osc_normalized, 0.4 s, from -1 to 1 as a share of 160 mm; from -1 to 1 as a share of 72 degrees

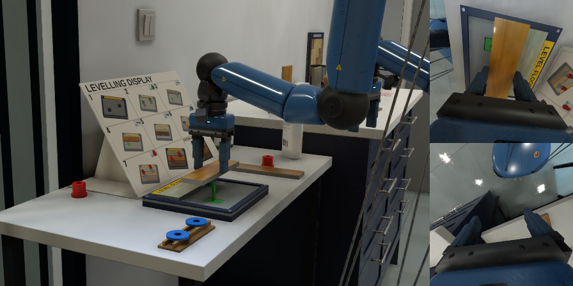R 279 -233 1025, 0 0 -100, 0 100 0, 94. L 413 245 969, 0 0 -100, 96 28 0, 55. Base. Camera -417 1165 1290, 65 -73 -21, -74 -67 2

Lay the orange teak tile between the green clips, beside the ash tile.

[0.000, 0.000, 0.000, 0.000, 0.000, 0.000, -1.00, -0.008, 0.008, -0.123, 0.039, -0.035, -0.038, -0.04, 0.000, 0.000, 0.000]
